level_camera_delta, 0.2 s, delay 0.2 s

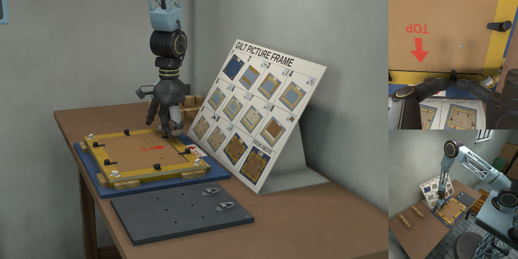R -72 505 1484, 0 100 0, -37 0 93, 13, tips 0 -20 157, 30 122 160, 0 16 160, -30 122 160. Base. Camera 538, 0 31 95, 100 0 0

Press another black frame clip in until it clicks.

R499480500500500500516t500493500i500504497m500509500r500502498 B500500500
